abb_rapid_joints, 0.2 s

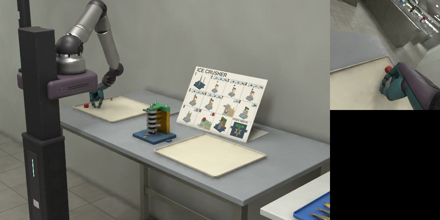R joints -32 68 -8 91 -113 -49 30, 402 289 19, 0 0 -100, -50 86 0, 0, tips 15 36 124, 17 59 125, 7 44 68, -10 40 61, -21 40 55. Torso joints 860. Base. Camera -1142 -1862 813, 66 69 -30, 72 -69 0
MoveAbsJ [-31.5,67.5,-7.6,90.5,-112.5,-48.6,29.7], vmax, fine, tool0;
g_MoveTo 0.0;
Set_thumb [15.0,36.2,124.0];
Set_index [16.5,58.6,125.2];
Set_middle [6.6,43.8,68.4];
Set_ring [-9.5,40.3,60.6];
Set_little [-20.8,39.7,54.9];
Set_torso [860.3];
Set_base [0.0,0.0,0.0];

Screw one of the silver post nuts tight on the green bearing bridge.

g_MoveTo 0.1;
Set_thumb [17.0,52.1,118.3];
Set_index [18.6,43.3,119.4];
Set_middle [6.6,43.9,64.9];
Set_ring [-9.5,41.2,57.2];
Set_little [-20.9,40.6,52.6];
Set_base [0.0,-0.1,0.0];
